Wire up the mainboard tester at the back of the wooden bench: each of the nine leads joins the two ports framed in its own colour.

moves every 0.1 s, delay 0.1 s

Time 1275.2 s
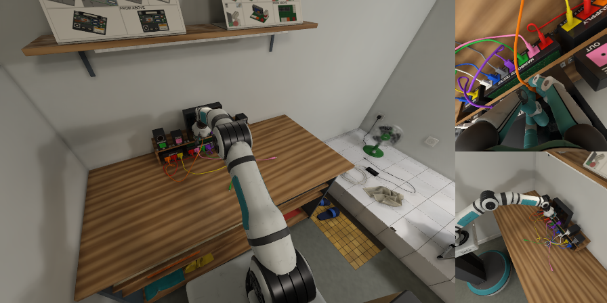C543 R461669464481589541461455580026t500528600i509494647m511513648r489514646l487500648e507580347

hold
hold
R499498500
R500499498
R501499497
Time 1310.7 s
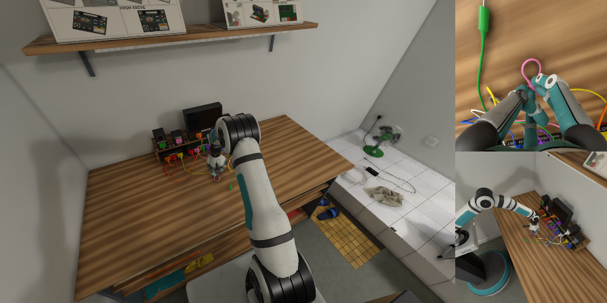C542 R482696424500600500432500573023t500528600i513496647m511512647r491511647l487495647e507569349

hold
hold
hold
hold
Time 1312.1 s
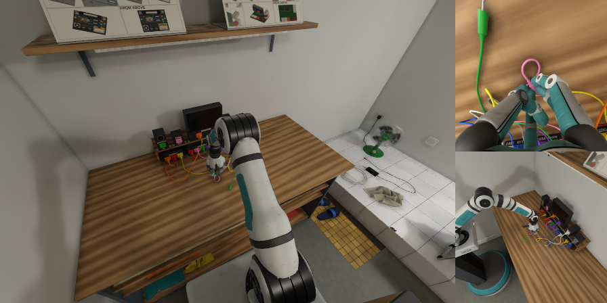C542 R482697422500600500431500572023t500528600i513496647m511512647r491511647l487495647e506568348

hold
hold
hold
R502498500499505500500
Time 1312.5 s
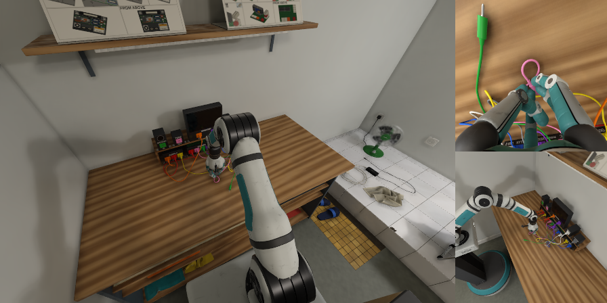C542 R481696421500600501431500572023t500528600i513496647m511512647r491511647l487495647e506567348

R503497501499510500500
R503496502500513500500
R503495502500514500500
R504495502500514500500
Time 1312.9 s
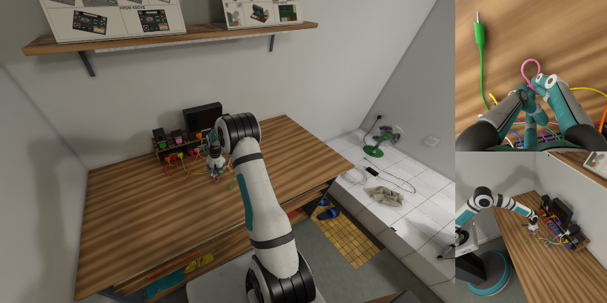C542 R482696422500600500442500582023t500528600i513496647m511512647r491511647l487495647e506567348

R504495502500515500500
R505495501500515500500
R505495501500516500500
R505496501500516500500
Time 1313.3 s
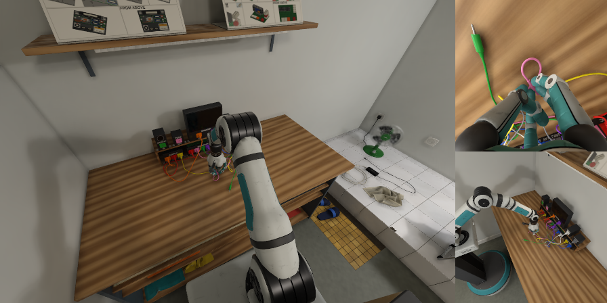C542 R484694423500600499462501592023t500528600i513496647m511512647r491511647l487495647e507566348

R505496501500517500500
R506496501500517500500
R507496501500517500500
R507496500500518500500
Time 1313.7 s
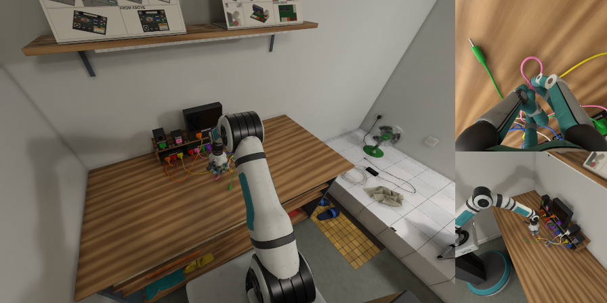C542 R485693424500600499483501599023t500528600i513496647m511512647r491511647l487495647e508566348

R507496500500518500500
R507496500500518500500
R507497500500518500500
R508498499500519500500
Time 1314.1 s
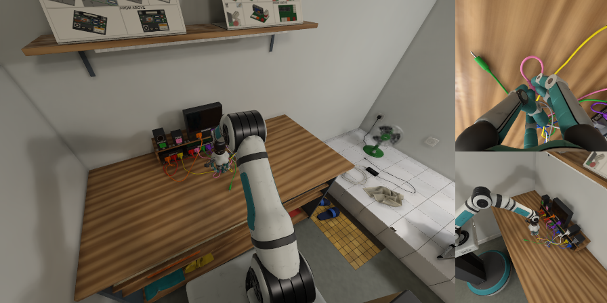C542 R488691424500600499513501599023t500528600i513496647m511512647r491511647l487495647e510565348

R508498499501519500500
R508498499501519500500
R508499498500519500500
R509499498500519500500
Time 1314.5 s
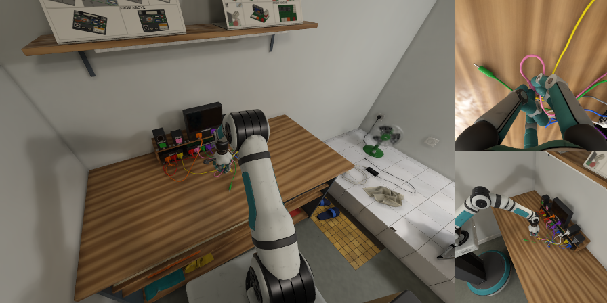C543 R496694419500600500538500593023t500528600i513496647m511512647r491511647l487495647e516567342

R509499498500519500500
R508500498500519500500
R508500497500519500500
R508500497500519500500
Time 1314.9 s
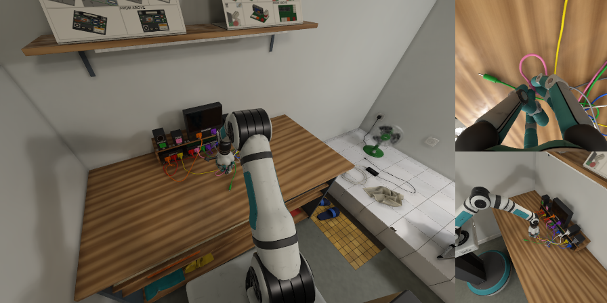C543 R500695418500600500565500576023t500528600i513496647m511512647r491511647l487495647e518567342

R508501497500519500500
R508501497500519500500
R508501497500519500500
R508502497500518500500
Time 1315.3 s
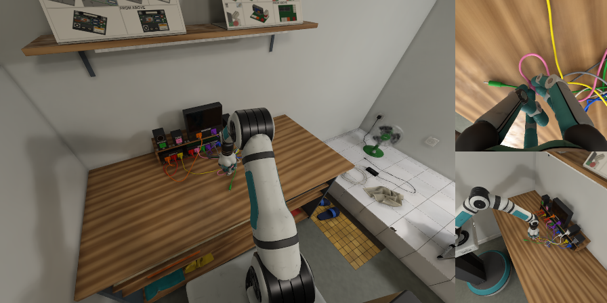C542 R498692422500600499582500557023t500528600i513496647m511512647r491511647l487495647e514562347

R507502497500518500500
R507502497501518500500
R507502497501517500500
R506502496500517500500
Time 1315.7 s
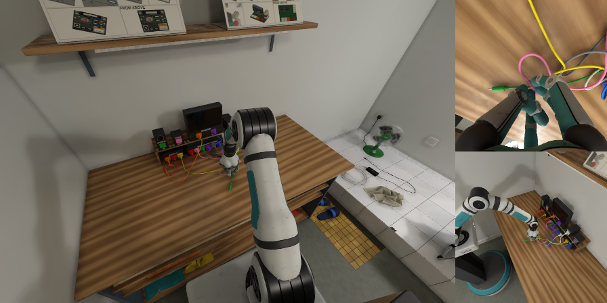C543 R506697416500600500595500532023t500528600i513496647m511512647r491511647l487495647e521566342

R506502496500517500500
R505502497500516500500
R505502497500516500500
R505503497500516500500
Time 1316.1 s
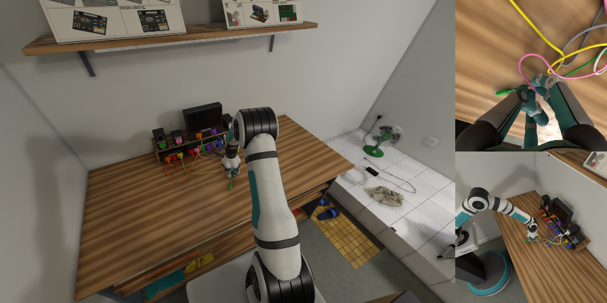C543 R508698415500600500600500505023t500528600i513496647m511512647r491511647l487495647e522565342

R505502497500515500500
R504502497500514500500
R504502497500513500500
R503502498500513500500
